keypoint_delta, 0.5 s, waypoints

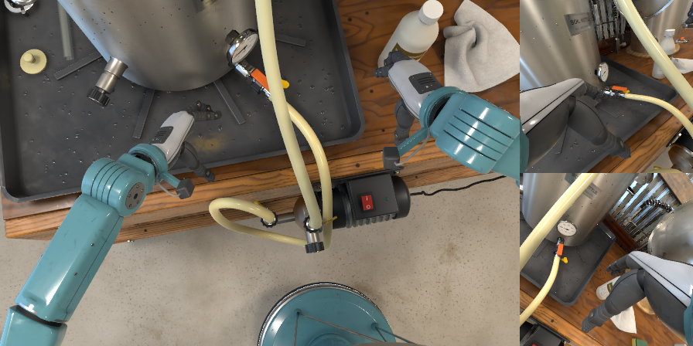R 204 669 229, 0 100 0, -18 0 98, 96, tips 15 -12 123, 21 106 124, 4 106 125. L -90 777 193, 51 86 -2, -2 -1 -100, 96, tips 15 12 123, 23 -103 125, 7 -106 125. Camera 1783, 0 98 18, 100 0 0

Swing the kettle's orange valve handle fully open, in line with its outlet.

done
